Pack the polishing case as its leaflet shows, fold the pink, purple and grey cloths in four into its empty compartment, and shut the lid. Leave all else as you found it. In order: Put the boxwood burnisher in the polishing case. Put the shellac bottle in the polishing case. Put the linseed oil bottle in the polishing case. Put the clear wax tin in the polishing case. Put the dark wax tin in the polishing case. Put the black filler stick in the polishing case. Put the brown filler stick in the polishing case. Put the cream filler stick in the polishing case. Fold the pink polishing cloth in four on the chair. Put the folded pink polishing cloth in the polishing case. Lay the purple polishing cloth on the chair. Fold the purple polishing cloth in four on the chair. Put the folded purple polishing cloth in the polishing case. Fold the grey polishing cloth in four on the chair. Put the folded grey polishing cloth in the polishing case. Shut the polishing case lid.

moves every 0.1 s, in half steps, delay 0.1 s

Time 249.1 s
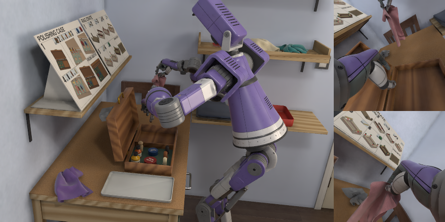C523 R492635691442576529432435534000t515540623i516554624m507545563r490543556e581664706 L484673625493598516537518409024t515481624i515426625m506457574r490460566e507620522

hold
hold
hold
hold
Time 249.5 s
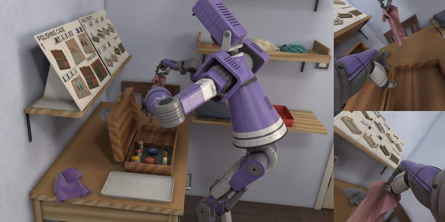C523 R492635691442576529432435534000t515540623i516554624m507545563r490543556e581664706 L484673625493598516537518409024t515481624i515426625m506457574r490460566e507620522

hold
hold
hold
hold
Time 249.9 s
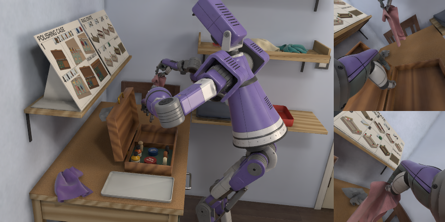C523 R492635691442576529432435534000t515540623i516554624m507545563r490543556e581664706 L484673625493598516537518409024t515481624i515426625m506457574r490460566e507620522

hold
hold
hold
hold
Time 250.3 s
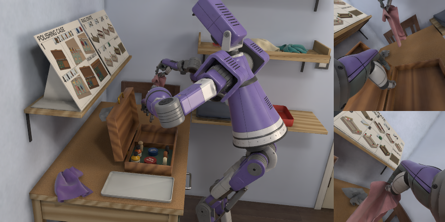C523 R492635691442576529432435534000t515540623i516554624m507545563r490543556e581664706 L484673625493598516537518409024t515481624i515426625m506457574r490460566e507620522

hold
hold
hold
hold
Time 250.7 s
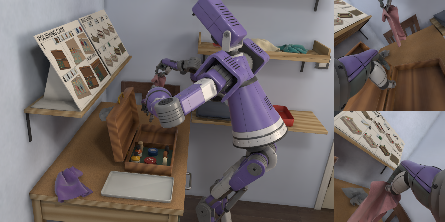C523 R492635691442576529432435534000t515540623i516554624m507545563r490543556e581664706 L484673625493598516537518409024t515481624i515426625m506457574r490460566e507620522

hold
hold
hold
hold
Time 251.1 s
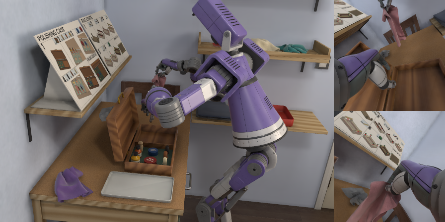C523 R492635691442576529432435534000t515540623i516554624m507545563r490543556e581664706 L484673625493598516537518409024t515481624i515426625m506457574r490460566e507620522

hold
hold
hold
hold
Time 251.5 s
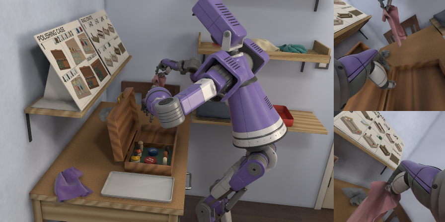C523 R492635691442576529432435534000t515540623i516554624m507545563r490543556e581664706 L484673625493598516537518409024t515481624i515426625m506457574r490460566e507620522

hold
hold
hold
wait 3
B496503508
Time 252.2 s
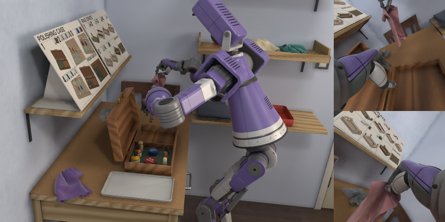C523 R492635691442576529432435534000t515540623i516554624m507545563r490543556e581664706 L484673625493598516537518409024t515481624i515426625m506457574r490460566e507620522

B489507523
B481513540
R503498493 B474517553
B469520562
